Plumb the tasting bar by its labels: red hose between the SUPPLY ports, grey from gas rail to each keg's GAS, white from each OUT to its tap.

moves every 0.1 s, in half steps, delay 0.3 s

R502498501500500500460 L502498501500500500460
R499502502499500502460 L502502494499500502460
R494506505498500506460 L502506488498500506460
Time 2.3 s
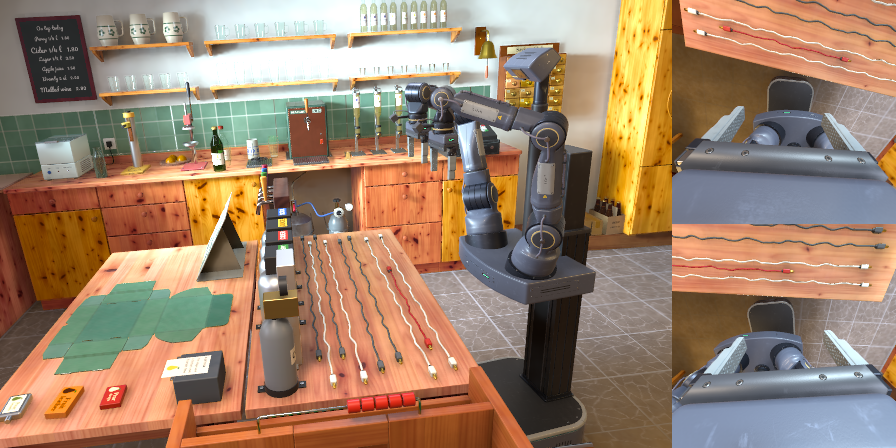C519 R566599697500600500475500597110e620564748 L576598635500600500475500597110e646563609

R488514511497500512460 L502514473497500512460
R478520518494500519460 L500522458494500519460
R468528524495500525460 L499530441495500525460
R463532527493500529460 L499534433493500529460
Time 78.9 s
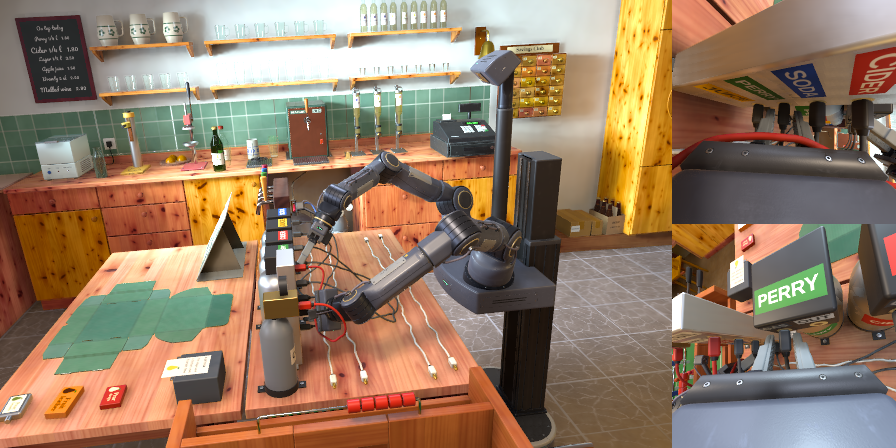C519 R463652599448575459490542590025e536602689 L467679572435541565494413549025e570614551

R530472526500502500500 L528486483
R545466538502508501500 L540484478496496499500
R560468551504512501500 L553488482494490498500
R569474564504516501500 L564492488492484498500
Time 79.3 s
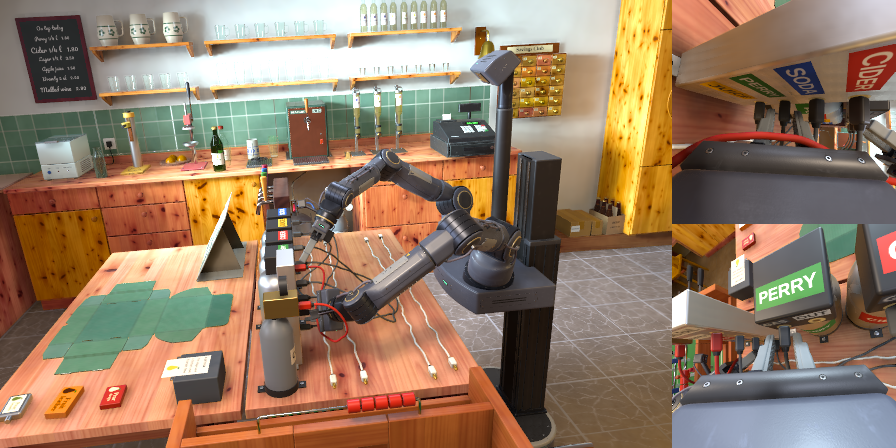C519 R465650600448575459489542590025e537600691 L469678570436541564494413550025e571613550

R566480578506522502500 L576500496489478495500e570444498
R555488589506526500500 L583506502487474494500e577444502
R534492602507526498500 L588508505485474494500e577446508
R511496610507526496500 L588510505485474494500e574454511
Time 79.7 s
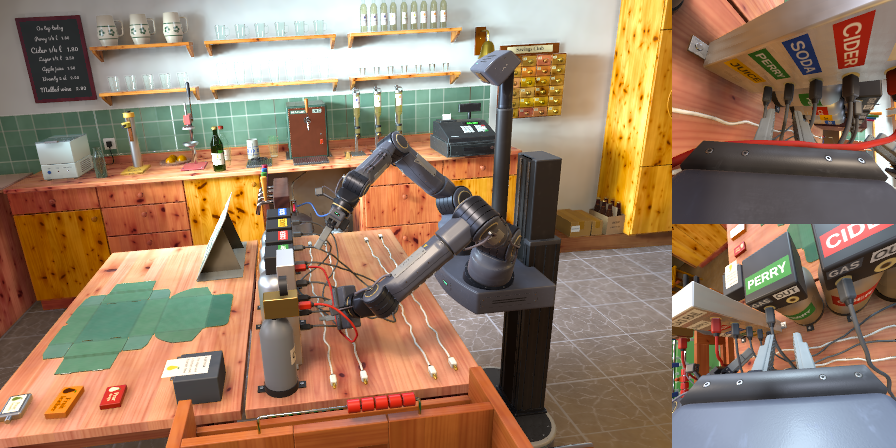C519 R478644612444575466498540592025e545587699 L481676567431545557488416552025e581604549

R494498617507528496500 L588508505485474494500e576462510
R490500612507526496500 L584508504487474494500
R489500599507522498500 L572506505489478495500
R491498585507520498500e511492533 L563506504491482495500
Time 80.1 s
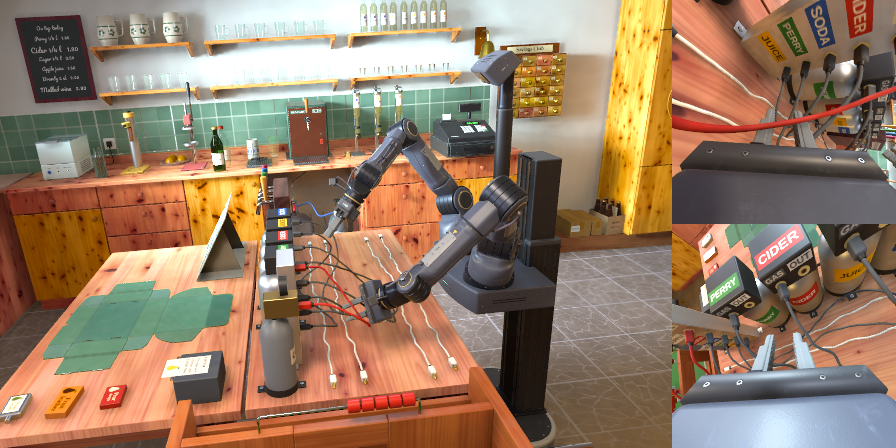C519 R483643633439577481516535592025e555577709 L499678567424553537474422557025e597593551

R493498581505518497500 L557506504491484495500
R493498573505516497500 L553506505493486496500
R493498573504516499500 L551506505493486496500
R492500575504518499500 L549504498490484497500
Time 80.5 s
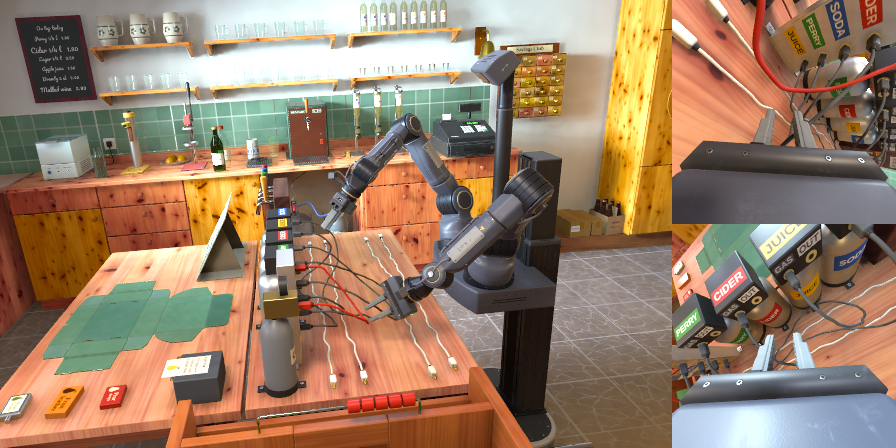C519 R481643653439579494531531590025e559573718 L514680567421558520462428558025e613589551

R492498591505520497500 L549506483489478495500
R491498606507524498500 L550510467488474492500
R489498620507528498500 L542514450488472490500
R489498620507528496500 L530516436491474489500
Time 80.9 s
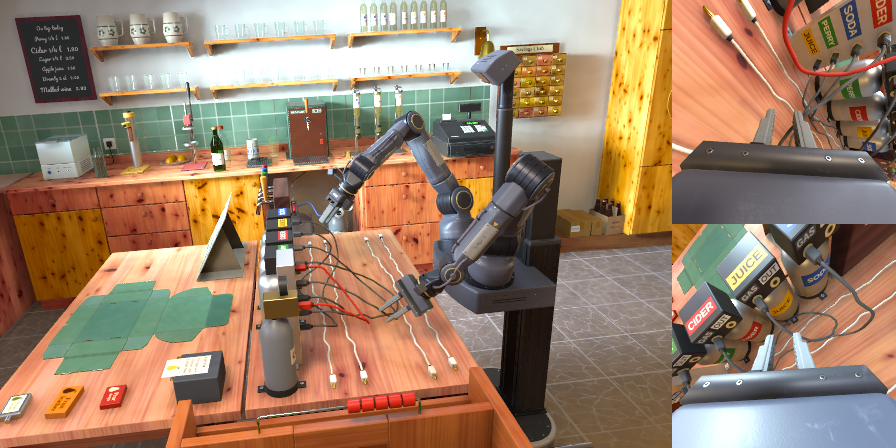C519 R479643669440580504543528586025e562572723 L524681567421561507453433557025e615582558

R489502622507528496500 L522518427491472487500
R488504617507528496500 L518518424491472487500
R488514617507528496500 L511516428491472487500
R489524614506526495500e492510521 L503516432491472487500
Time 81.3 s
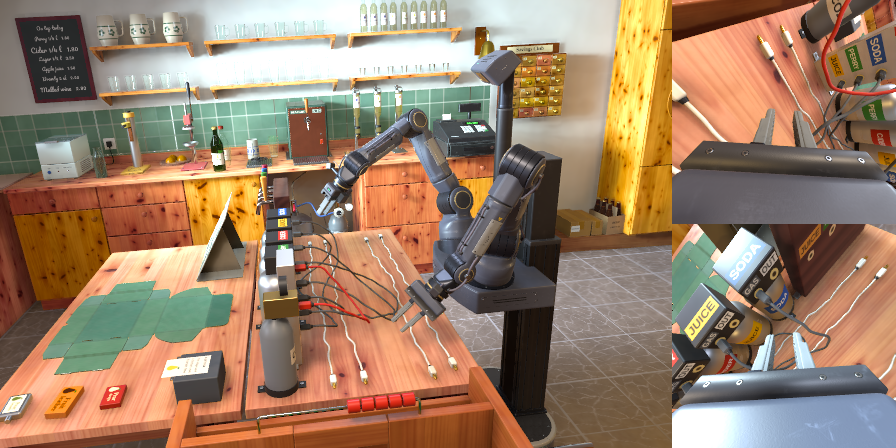C519 R477643693444581520559522577025e566570729 L532685555427567487437441551025e612577565

R490536612506526495500e484514520 L485514445491472487500
R490544605506526495500 L468512459494472486500
R489548599504526495500 L452510473496474486500
R491550593504526495500 L441508482496474486500
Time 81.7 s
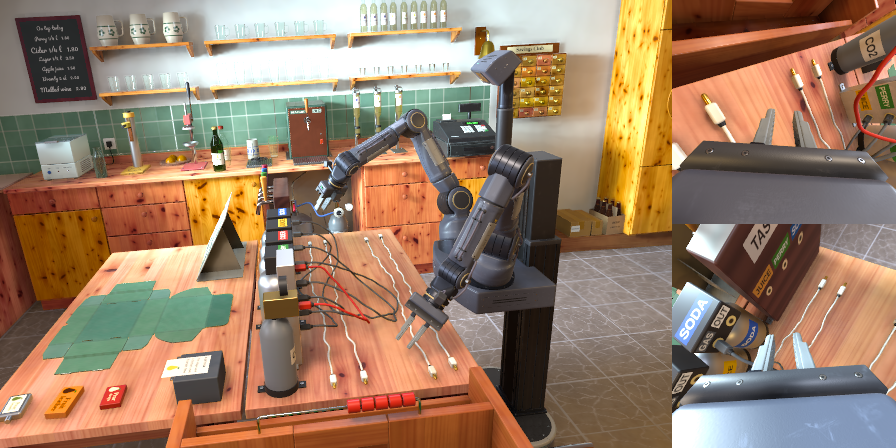C519 R474647718452581534574517565025e567571733 L533689540438572469423451540025e606576566

R491548581504522495500 L440506491498476487500
R488548569504520495500 L443506494498478487500
R486548561503518497500 L450508492497480489500
R485546550503518497500 L456508493498482491500
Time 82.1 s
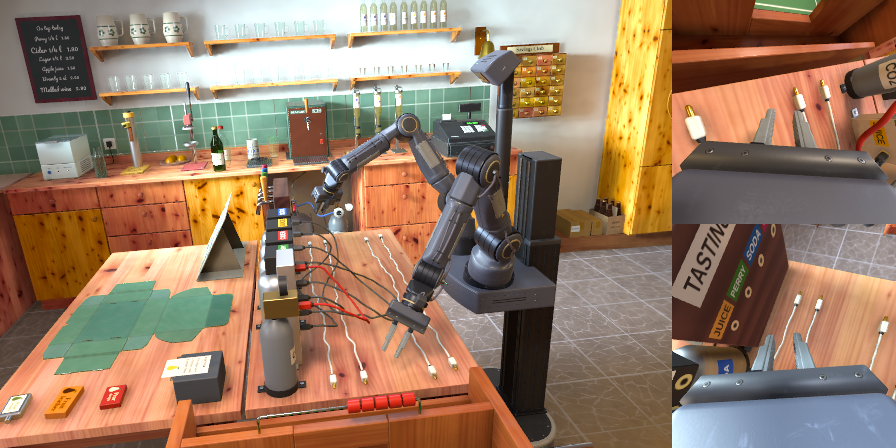C519 R472657738463582544586512550025e561575735 L522691535452577457412460526025e587577573

R486544540501516496500 L459502492498484493500
R486544533501514496500 L457496491497486495500
R486542531501512498500 L461494492497486495500
R482554539501516496500 L455500489497482491500e426622603
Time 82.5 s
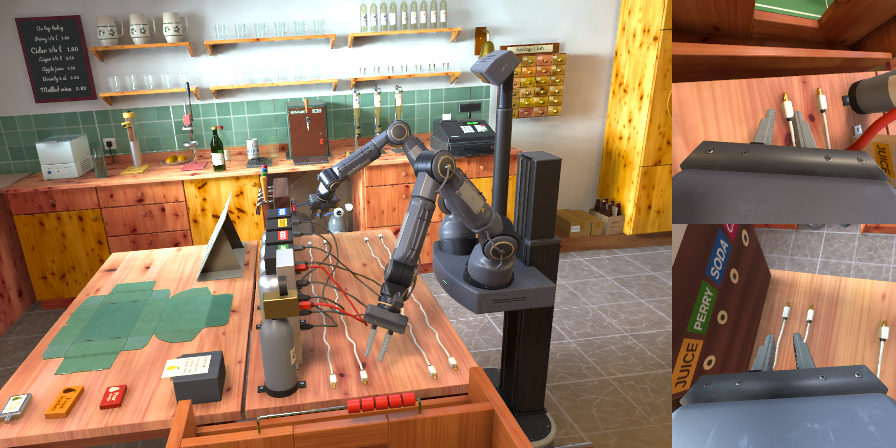C519 R468668750472582550592508538025e553581736 L512693533465580451406468514025e563582594

R474572551502522494500 L441504487498476487500
R471582556502524494500e434586505 L435508487496474486500
R475572549502522494500e446584507 L443508489498476487500
R484554539503518497500e459570505 L459504492498482491500
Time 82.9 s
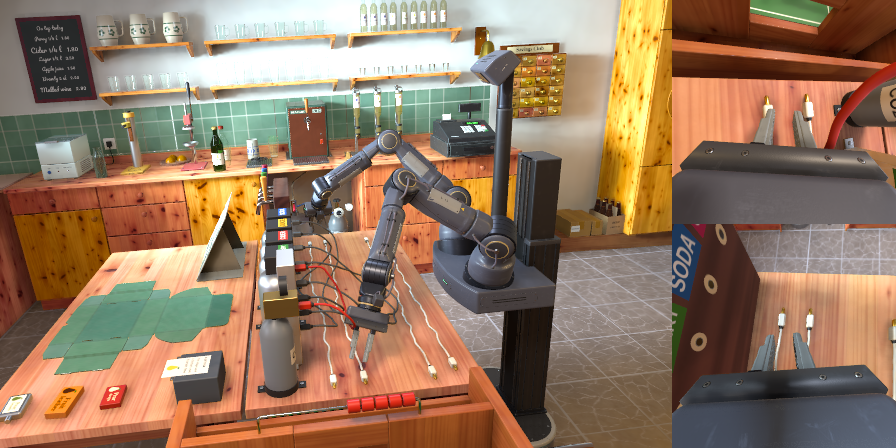C519 R464679758481582554596505527025e545589736 L501693531476580446404473504025e543602624

R491534524502510499500 L475502495498488493500
R496516513500506500500 L487502496499492498500
R499504504500502500500
hold
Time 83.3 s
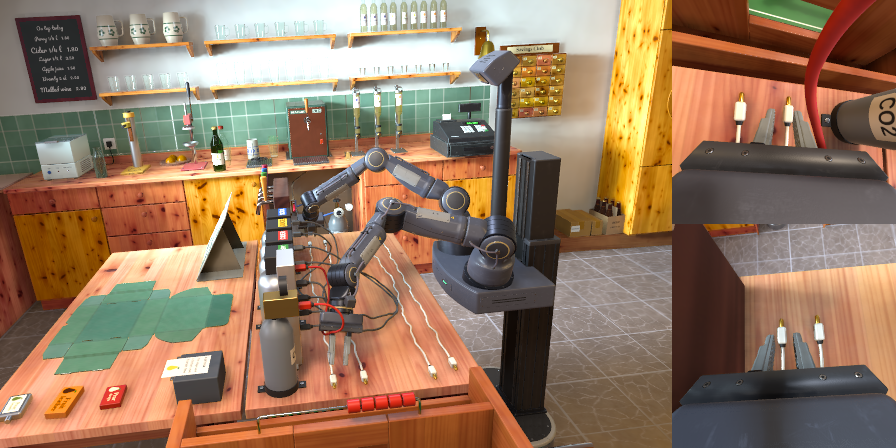C519 R459693768492582557599501513025e533605737 L490694530491581442402482490025e535626629

hold
hold
hold
hold
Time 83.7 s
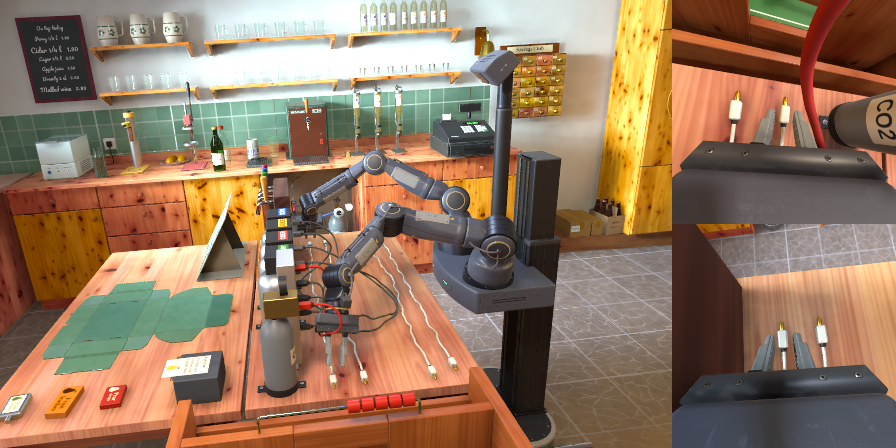C519 R459695769493582557599500511025e531608737 L488695529493581441402483488025e534630628

R501498496
hold
R501498498
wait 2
R501506504 L500506494501500496500
R500516508 L497516489502500492500
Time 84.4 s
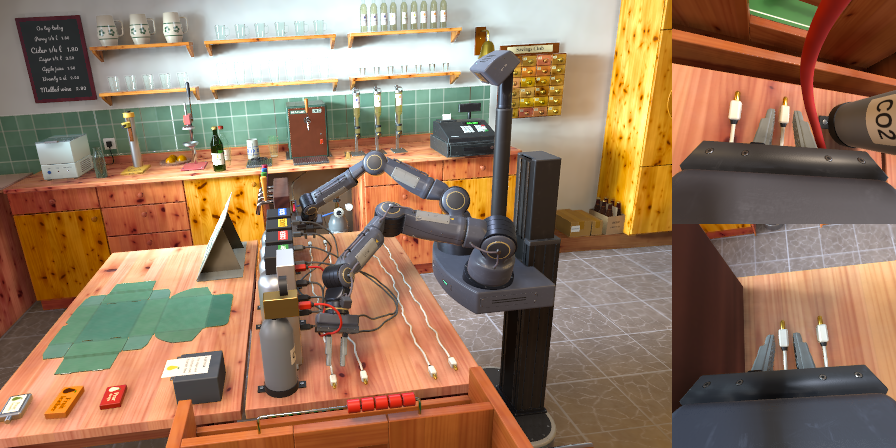C519 R458695769493582557599500511025e531608737 L488695529493581441402483488025e534630628

R498526512 L496526486502500488500
R498530512 L496530486502500488500
R501530511 L497528491500500492500
R501526504 L499526496
R502518501 L501520498
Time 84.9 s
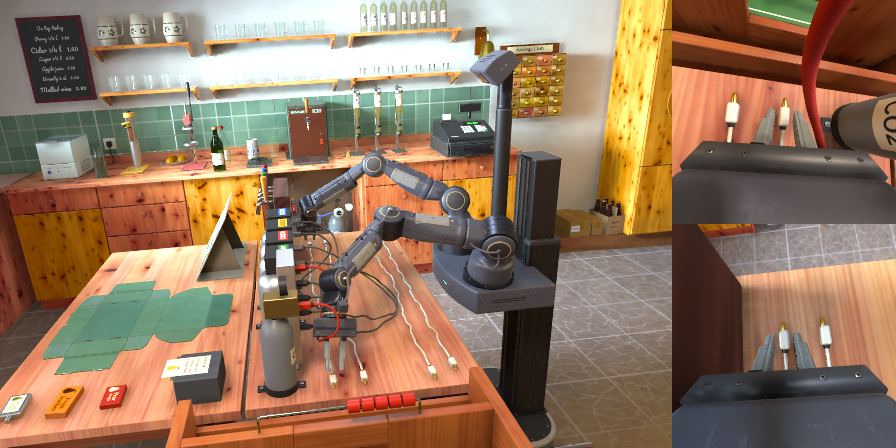C519 R458698770493582557599500512025e530611737 L487698528497581442402488488025e533633625

R502512499 L502514499
R502504499
L502504501
hold
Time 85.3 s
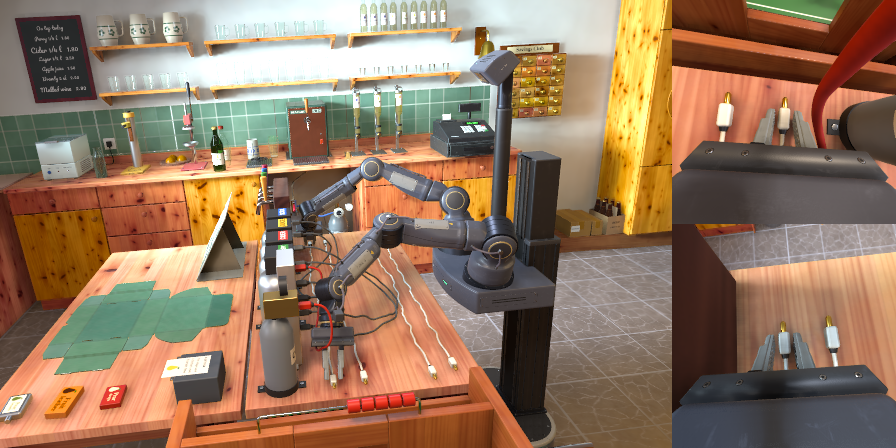C519 R457704771493582557599500511025e529615737 L487703526500582442401491488025e532637622

hold
hold
hold
hold
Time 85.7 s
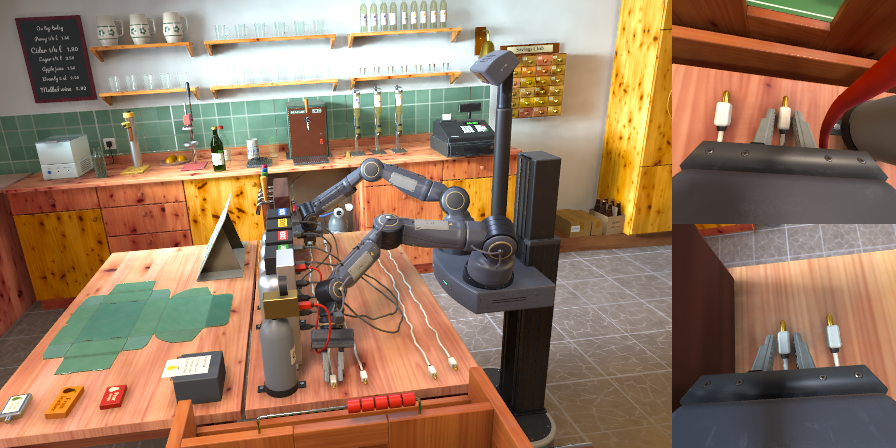C519 R457705771493582557599500511025e529615737 L487704526500582442401491488025e532637622

R502498501500500500475 L502498499500500500475
hold
hold
R502498499
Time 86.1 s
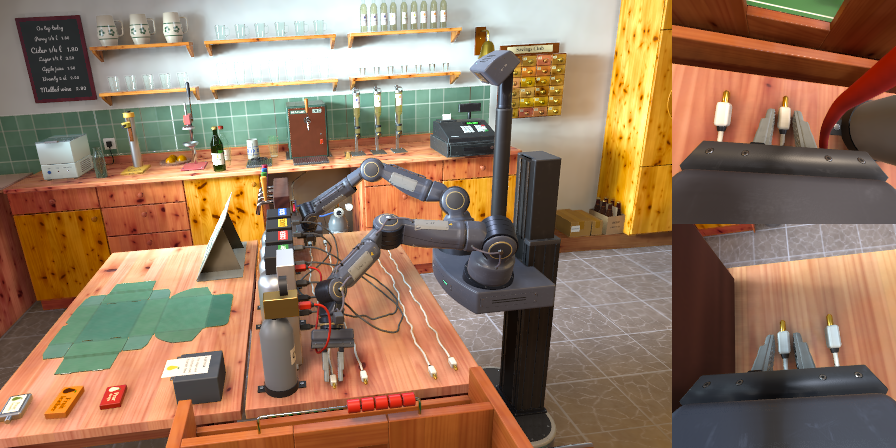C519 R457705771493582557599500511025e529615737 L487704526500582442401491488025e532637622

hold
hold
R502496499 L502496501
R503492497 L501490502
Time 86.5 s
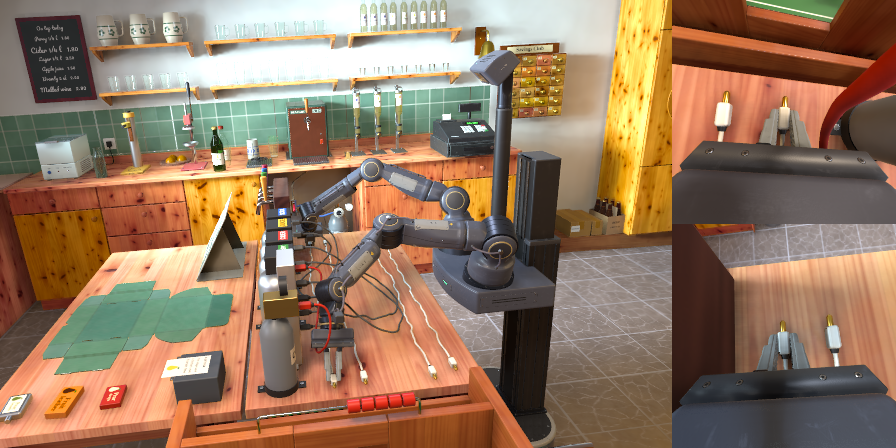C519 R457705772493582557599500511016e529615737 L487704526500582442401491488015e532637622

R502484494 L509478505
R502474492500498500500 L525468507501502498500
R507468490500496500500 L548466508e508468529
R510462488500494500500 L571468508500504500500e512456537
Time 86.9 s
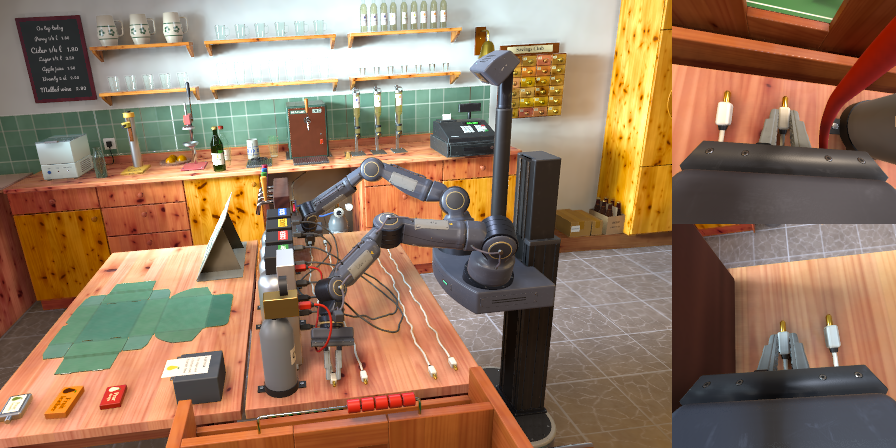C519 R458704771493582557599500511015e529615737 L487703527500582442401491488015e532637622

R514458488500490500500 L589472508500506500500e518440537
R517456486500484500500 L604476508500506500500e522430530
R519460487498482499500 L611480506502504501500e525428516
R519460487498480499500 L613480504502506499500
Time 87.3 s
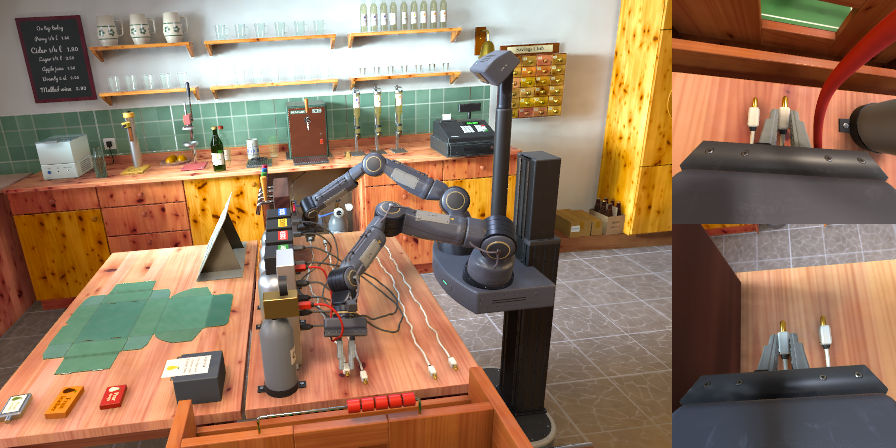C519 R458697769491582557599500515015e531610737 L498696529498582442401491491015e534629628

R520460487500480500500 L612482504501506498500
R521458485500478500500 L611480506501506498500
R521458485500478500500 L601474511501508498500
R521458485500480500500 L581464522501510498500
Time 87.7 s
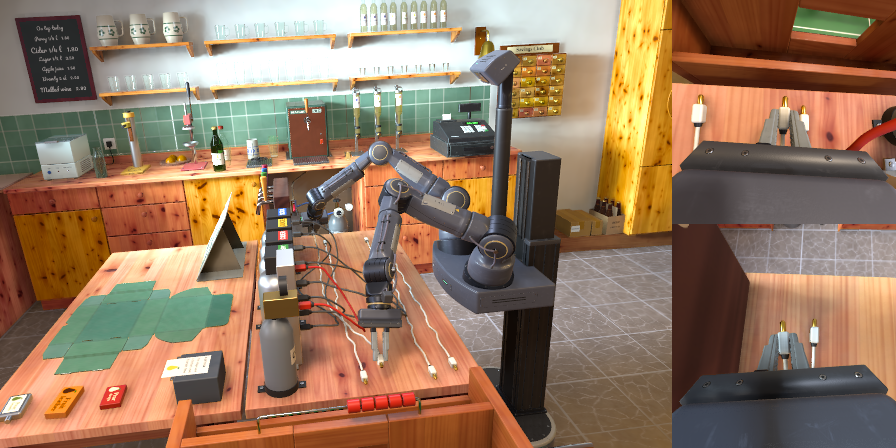C519 R462689766484582554596500528015e537599738 L520692530496582443400491495015e540612632

R519460487500480500500 L554450537501514498500
R517464486498480499500 L527434550501518498500e565444548
R517468484498480499500 L506424562500522500500e565460576
R513474483500480500500 L493420573501524498500e567476591
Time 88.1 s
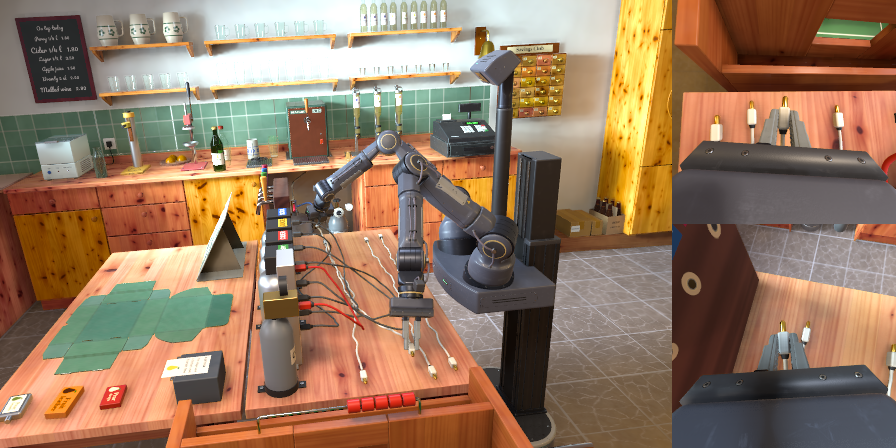C519 R466680763475582551590500543015e545590739 L539686534493582444400492502015e551591627

R508478479500478500500 L483424578501526498500e568488595
R505484476500478500500 L477430583499526498500e568498593
R504486478500480500500 L474436586499524498500e566506586
R502488478500480500500 L469438589501524498500e566510578
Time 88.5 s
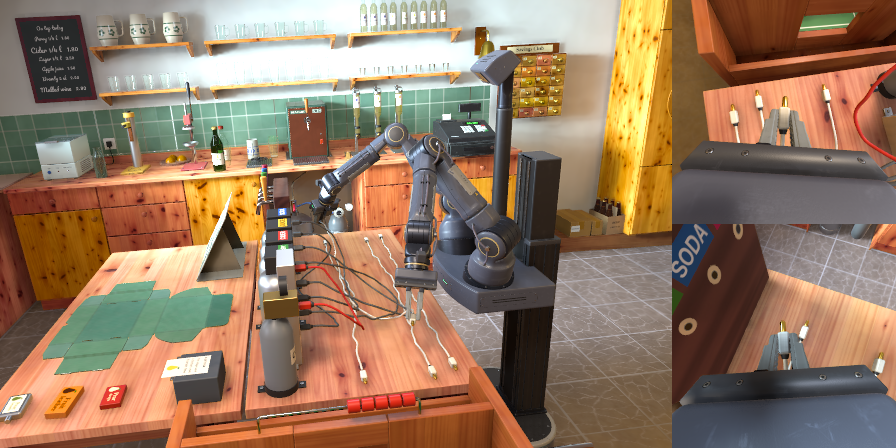C519 R469675760468583547583500556015e552584741 L540670548484583446402493518015e566581641

R503486476500478500500 L467440590500526500500e569512571
R505486476500478500500 L469444591500526500500
R505486476500480500500 L466448592500526500500
R505488476500480500500 L462460593501524498500
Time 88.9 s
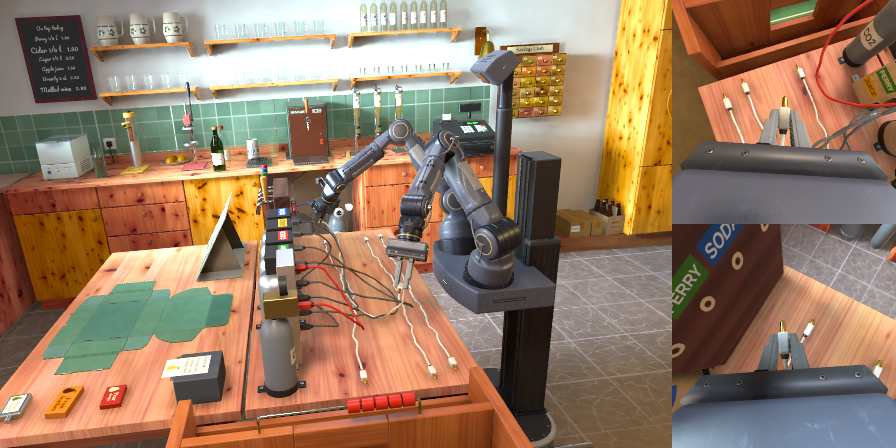C519 R469672755462583541573500568015e556581742 L534657566475582449407494536015e581582659

R503488476500480500500 L455472595501526498500
R505488476500480500500 L451482600501526498500
R505486476500480500500 L449488600500526500500e527518527
R505486476500478500500 L450490598500526500500e520520523
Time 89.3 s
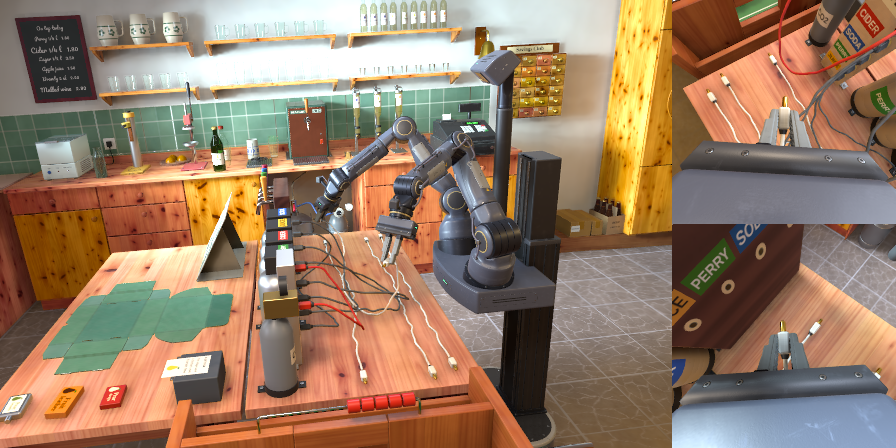C519 R470669750456583535562500579015e560578743 L526647586467582454415495553015e595585670

R505486476500478500500 L449490600500526500500
R505486476500480500500 L449490602500526500500
R505486475500480500500 L449490600500526500500
R505488476500480500500 L449492600501526498500
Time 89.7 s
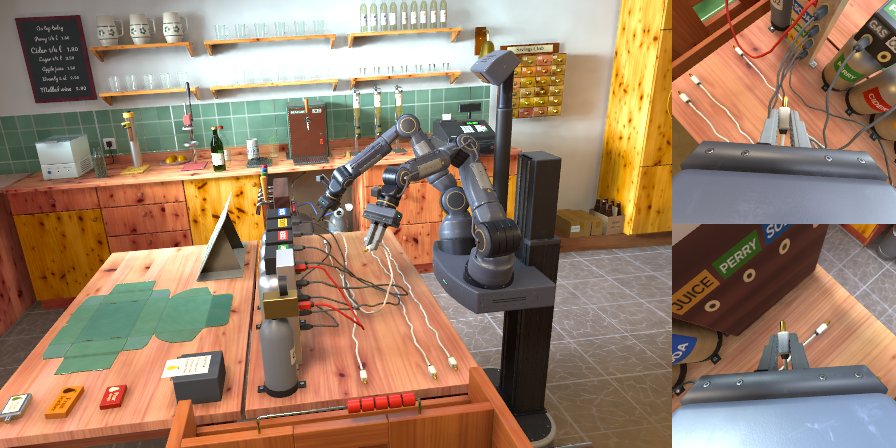C519 R470667746451583528549500587015e563577744 L515644608460582460427497568015e602589676

R503488476500478500500 L447492601501526498500e491510508
R499490477500478500500 L448494597500526500500e485514510
R494494479500480500500 L446496597500526500500e481512507
R487496481500480500500 L444498598500526500500e474512503
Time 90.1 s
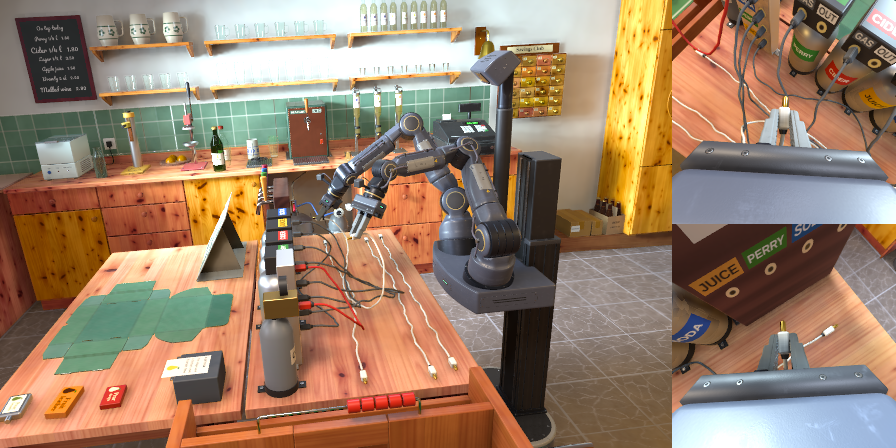C519 R471665741447583520535500594015e567576745 L504643630454583468441498580015e604591679

R481500486500480500500 L444500596500524500500e468512501
R476504489500478500500 L444498598502526501500e465514500
R472504488499478502500 L443500594502526501500
R472506488499480502500 L442504583500524500500
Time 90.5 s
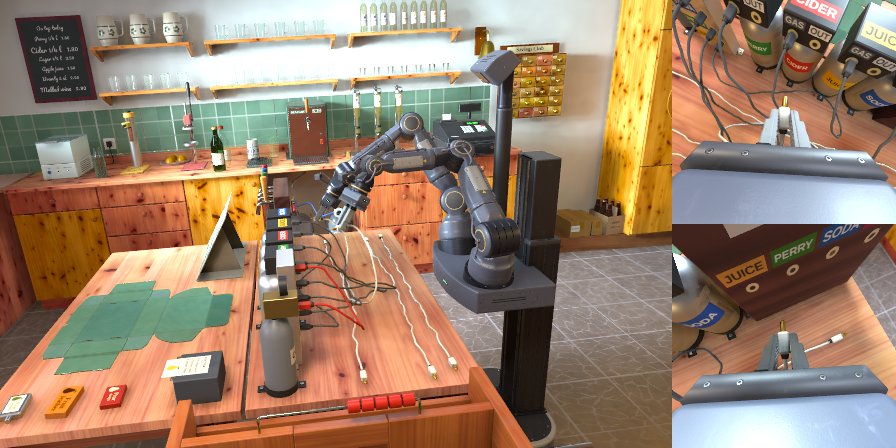C519 R468664737445583512521500598015e567576747 L492642651449583476456499590015e600594680

R472504488500480500500 L438514567500524500500
R474506490500480500500 L434524545500522500500
R474504488500480500500 L433530528499518502500
R478504489500482500500 L438532513499514502500e438530486
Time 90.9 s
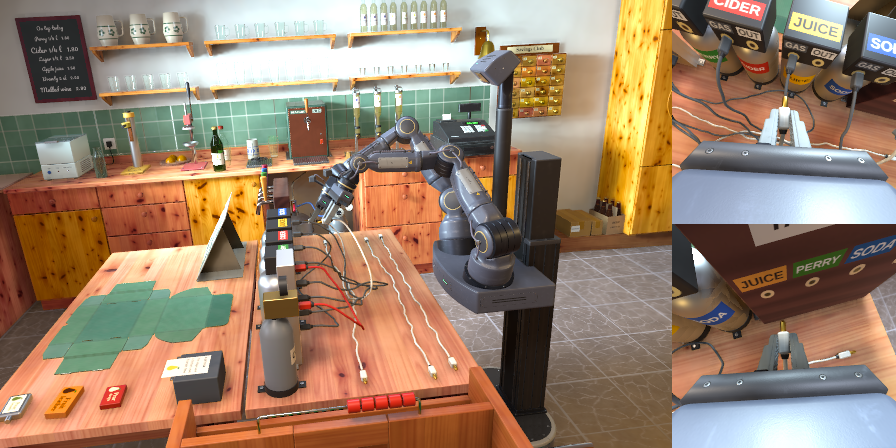C519 R462666735443582503505500600015e563580750 L479643670446583485473500596015e591597680

R484502491500486500500 L451528504502512501500e450526487
R489500495499490502500e489520517 L469518499502508501500e464516487
L484508499
R501498498500498500500
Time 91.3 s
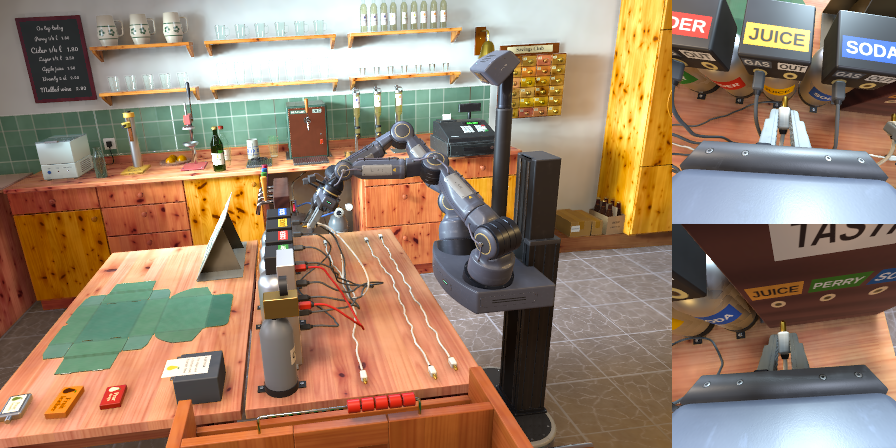C519 R457667733444583495492500600015e559585754 L465650676444583491485500599015e578602677

hold
hold
hold
hold
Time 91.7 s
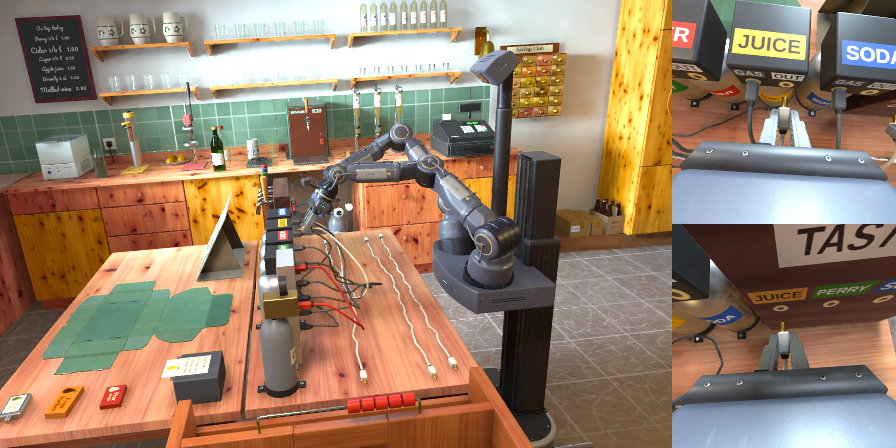C519 R455667733444582493488500599015e558588756 L462652676444583493488500599015e573604675

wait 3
R495498496 L497496497
R487498496 L489496495500502500500
R481498494 L483498495
R478498496 L478500496
R476496495 L476500495499500502500
R473498494501500502500 L473498494
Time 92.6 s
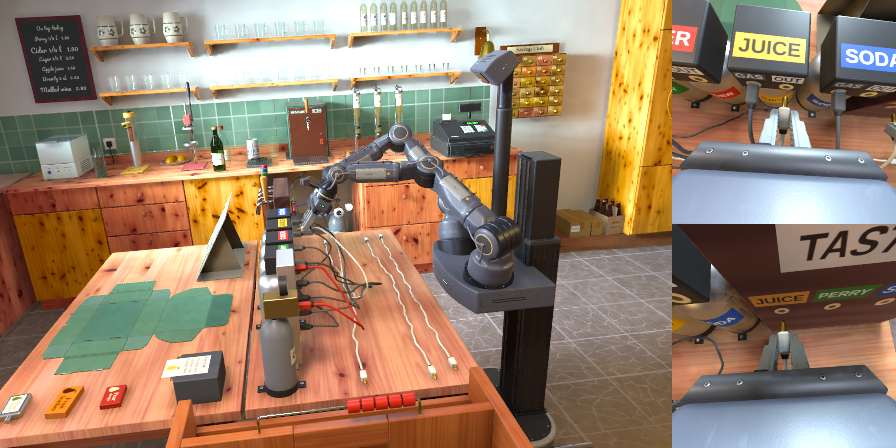C519 R454667733444582493488500599015e557588756 L461652675444583494488500599015e572604675

R469498493501500504500 L467498490501500504500
R461498491500500506500 L459498484500500506500
R461498491500500508500 L460498482500500508500
R457500489 L460498480499498510500
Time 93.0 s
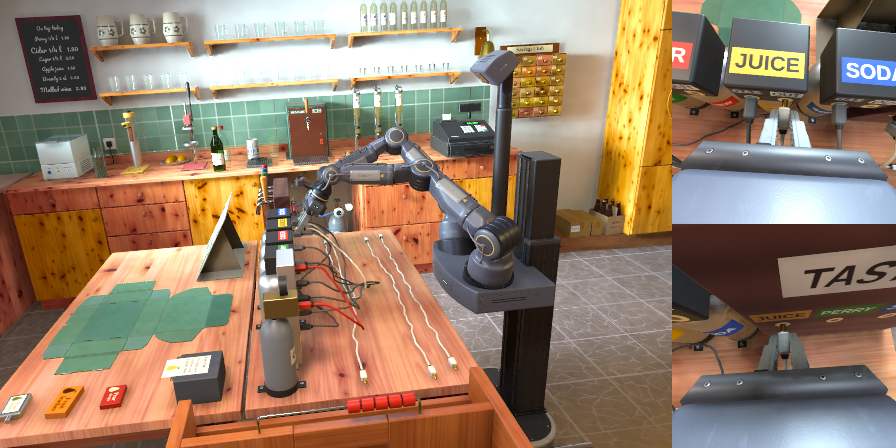C519 R449667732444583493488500599015e553591755 L456652675444583494489500599015e567606672

L460498480
R465498492
hold
R467498492 L463498483
